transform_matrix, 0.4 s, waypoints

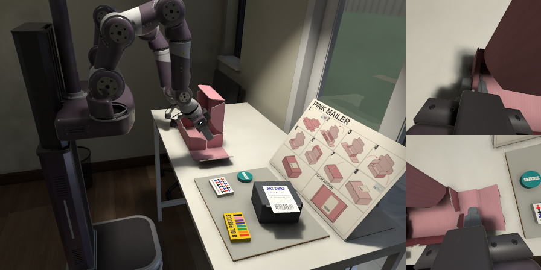R 421 -176 916, 53 3 -85, -1 -100 -4, 0. L 461 110 848, 61 -2 -79, -3 -100 0, 13. Base. Camera 64 -1096 1433, 30 84 -46, 95 -32 4
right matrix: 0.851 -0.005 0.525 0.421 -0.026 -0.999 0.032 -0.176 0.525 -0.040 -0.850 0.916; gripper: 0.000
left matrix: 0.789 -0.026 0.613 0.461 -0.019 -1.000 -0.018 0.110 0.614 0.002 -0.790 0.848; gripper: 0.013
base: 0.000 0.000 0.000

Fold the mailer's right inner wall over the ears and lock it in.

right matrix: 0.823 -0.014 0.568 0.431 -0.137 -0.975 0.174 -0.258 0.552 -0.221 -0.804 0.903
left matrix: 0.774 -0.027 0.632 0.462 -0.020 -1.000 -0.018 0.111 0.633 0.001 -0.774 0.841; gripper: 0.007
